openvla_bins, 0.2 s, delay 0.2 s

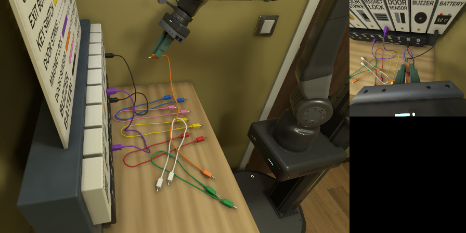R -58 -213 819, -58 74 34, -43 -63 65, 13. Camera 643, 7 -73 -68

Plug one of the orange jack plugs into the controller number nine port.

104 156 151 127 130 131 0
